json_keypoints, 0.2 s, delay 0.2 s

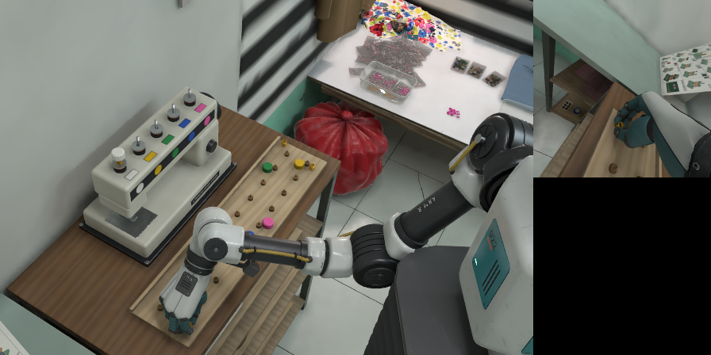R 514 -139 29, 0 0 -100, 53 85 0, 4, tips 16 38 124, 24 57 125, 6 58 125, -10 41 63, -21 39 57. Base. Camera 439 495 1207, -5 -66 -75, -100 0 7
{"arm": {"points": [514.2, -139.6, 149.5, 507.3, -149.6, 29.5, 520.0, -128.9, 29.5], "thumb": [15.5, 38.1, 124.0], "index": [24.1, 57.2, 125.3], "middle": [6.0, 57.6, 124.7], "ring": [-10.0, 40.6, 63.3], "little": [-21.1, 39.3, 57.1]}, "base": [0.0, 0.0, 0.000]}

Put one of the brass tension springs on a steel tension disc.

{"arm": {"points": [514.5, -141.8, 180.0, 508.7, -150.0, 60.0, 519.2, -133.0, 60.0], "thumb": [15.5, 46.1, 121.0], "index": [22.7, 51.2, 123.1], "middle": [5.9, 52.5, 122.9], "ring": [-9.9, 40.6, 58.9], "little": [-20.1, 40.5, 54.2]}, "base": [-0.1, -0.2, 0.000]}
